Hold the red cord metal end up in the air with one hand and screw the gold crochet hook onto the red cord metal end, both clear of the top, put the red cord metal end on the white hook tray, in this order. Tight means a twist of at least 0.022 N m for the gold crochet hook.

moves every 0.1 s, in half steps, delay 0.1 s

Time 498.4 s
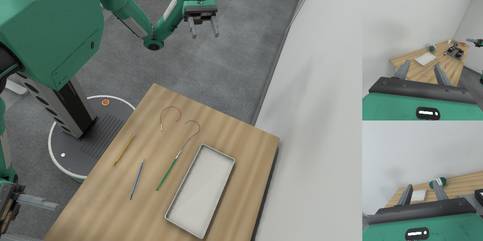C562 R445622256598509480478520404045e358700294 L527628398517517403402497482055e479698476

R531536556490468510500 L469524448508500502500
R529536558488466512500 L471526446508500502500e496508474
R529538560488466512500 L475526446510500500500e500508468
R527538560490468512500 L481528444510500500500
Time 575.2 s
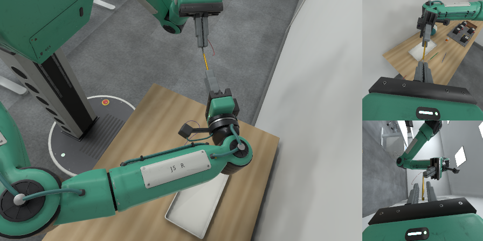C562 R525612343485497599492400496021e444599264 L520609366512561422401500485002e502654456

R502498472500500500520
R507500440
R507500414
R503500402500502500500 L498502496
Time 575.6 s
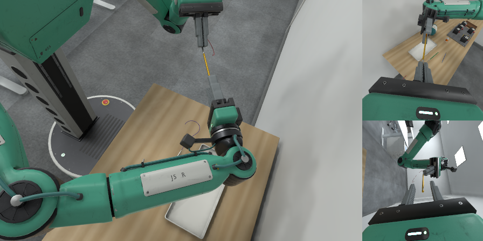C562 R526612335485497599492400496041e444599264 L520609366512561422401500485002e502654456

R496498396500508500500 L498518480500502500500
R484496398500512500500 L501538458500504500500
R465494403500516500500 L503554436500506500500
R451494411500518500500 L505560422500506498500e475522464
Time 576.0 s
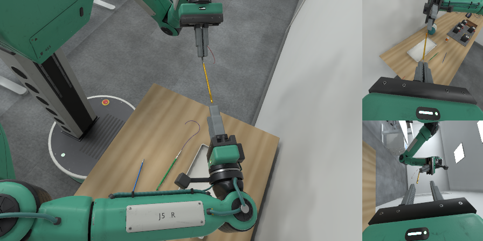C562 R524612312492497600492400497041e438598259 L520615360510562422401500487002e500656455

R435492421500516500500 L505560414498506498500e477520456
R423488431500514500500 L505556412498508498500e483514454
R417488441500514500500 L507554412500508500500e487508452
R411486451500512498500 L507554412500506500500e489502448
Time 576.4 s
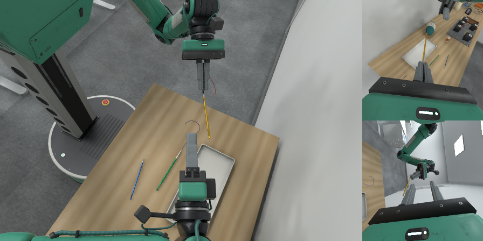C562 R509610296505497600492400498041e418596247 L522628341505561421400500493002e495660447

R407486457500510498500 L507554412500506500500e491502448
R405486463500508500500 L507554412498508498500e493500446
R402486467500508500500 L509554414498508498500e493496446
R404486473500508500500 L509556416500508500500e493492446
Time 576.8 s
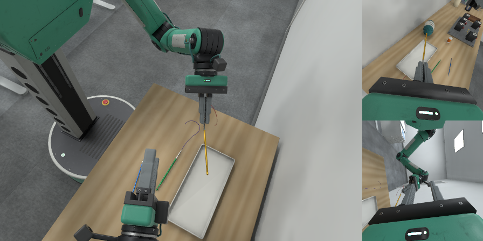C562 R489608286513497599491400499041e393593240 L523641321501561421400500499002e493660435

R422488481 L507562420500508500500
R448492489502502500500 L507568424498506500500
R476494496 L509576432
R492496500500500500500 L509584442
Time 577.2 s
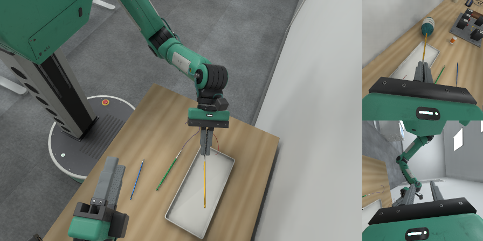C562 R474606282517497598491400498041e375590238 L525655303496561421400500504002e491659425

R498498504 L507592456500500498500e476504468
L502592470
L500576484
L500554496
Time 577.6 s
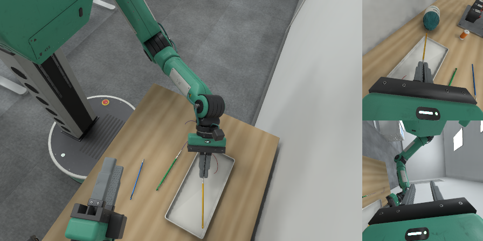C562 R474606282517497599491400498041e374590238 L526675293496562421400500505002e487659419

L500526502
hold
hold
hold
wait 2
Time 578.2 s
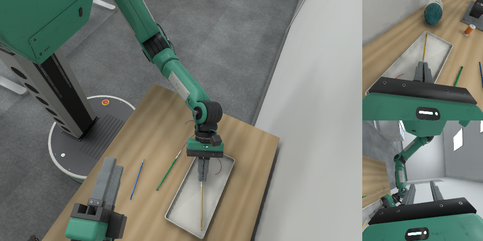C562 R474606282517497599491400498041e374590238 L526680293497561421400500504002e485660418

R500496506 L502496504
hold
hold
hold
L498514504
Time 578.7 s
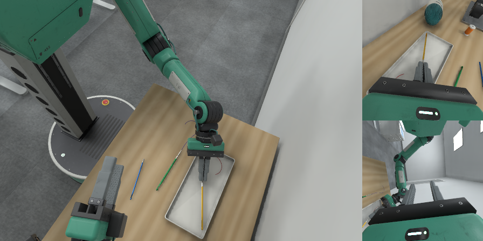C562 R474605282517497599491400498041e374590238 L526680293497561421400500504002e486660419

L498528504
L498526504
L498514502
L498508502500500502500
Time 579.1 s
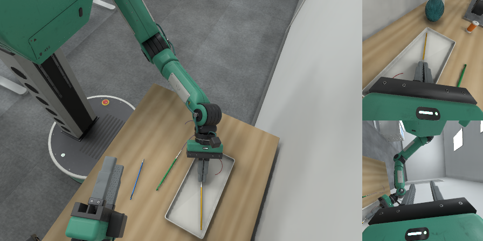C562 R474605282517497599491400498041e374590238 L526684293497561421400500504002e485661419

hold
hold
hold
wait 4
L498498502500500500515
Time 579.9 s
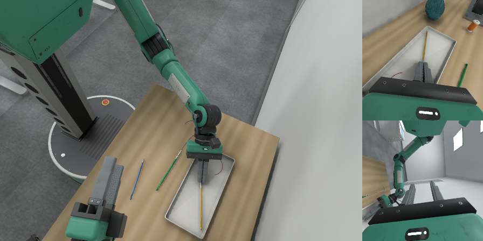C562 R474605282517497599491400498041e374590238 L526686293496561421400500504002e485661419

hold
hold
hold
hold
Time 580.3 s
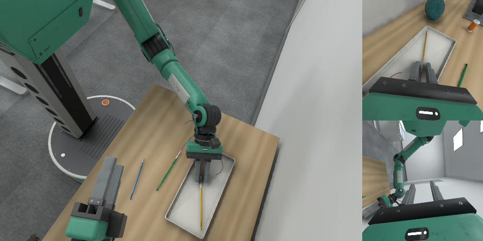C562 R474605282517497599491400498041e374590238 L526686293496561421400499504017e485661419

hold
hold
hold
L498468506500500500506
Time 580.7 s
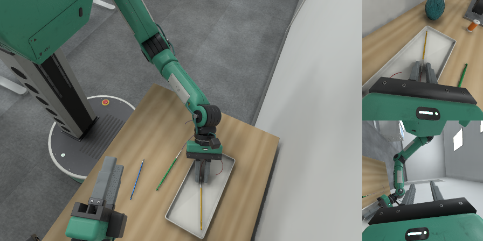C562 R474605282517497599491400498041e374590238 L526686293496561421400499504017e485661419

L496438512e506498502
L492418526
L485410542
L479414558
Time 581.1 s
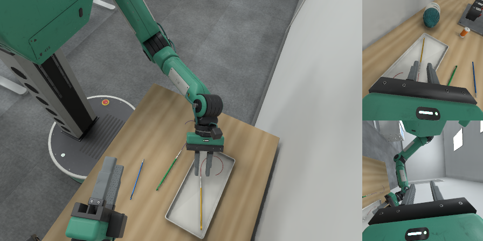C562 R474605282517497599491400498041e374590238 L525673297496561421400500504023e486661421

L473426570
L469438582e495516554
L467448586
L473464572
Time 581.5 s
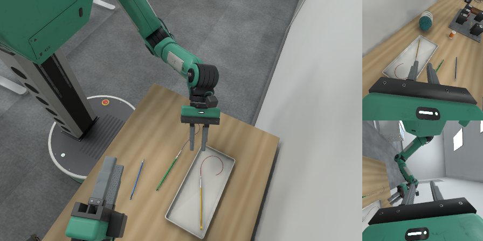C562 R474605282517497599491400498041e374590238 L519657313497561421400500504023e487663431

L479478550
L490490526
hold
hold
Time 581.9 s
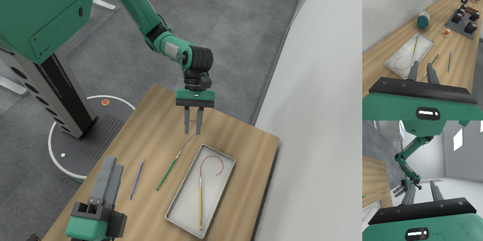C562 R474605282517497599491400498041e374590238 L516653322496561421400500504023e486665439

L498498502
hold
hold
hold
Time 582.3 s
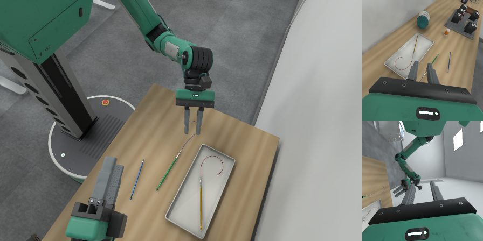C562 R474605282517497599491400498041e374590238 L516653321496562421400499504023e486665439

hold
hold
hold
hold
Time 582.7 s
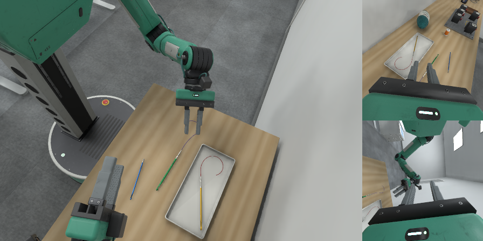C562 R474605282517497599491400498041e374590238 L516653321496562421400499504023e486665439

hold
hold
hold
hold
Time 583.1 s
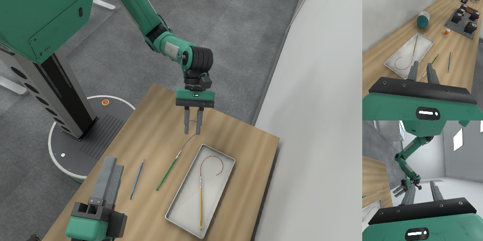C562 R474605282517497599491400498041e374590238 L516653321496562421400499504023e486665439

done
